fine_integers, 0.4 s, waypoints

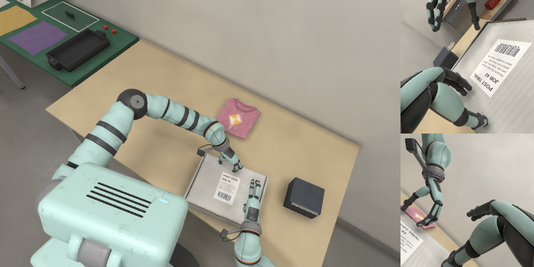R 453 -143 946, 71 28 -65, 63 18 76, 81, tips 13 -10 103, 18 88 105, 3 89 105. L 530 -21 886, 3 -1 -100, -6 100 -1, 48, tips 13 -5 105, 18 -66 105, 3 -65 105. Base. Camera 104 -120 1745, 48 27 -84, 56 -83 5
45328,-14344,94579,14794,20246,9743,8060,1295,-1034,10332,1768,8761,10475,314,8911,10526,53028,-2118,88648,-969,31084,-205,4810,1343,-476,10494,1792,-6555,10527,305,-6537,10522,0,0,0

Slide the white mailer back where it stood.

46442,-16798,93990,15964,21147,9217,8060,1285,-1072,10320,1768,8943,10456,319,8929,10523,49610,-4194,89460,-2093,30990,-176,3994,1244,-1301,10399,1789,-6544,10528,308,-6548,10524,-4,-9,-2
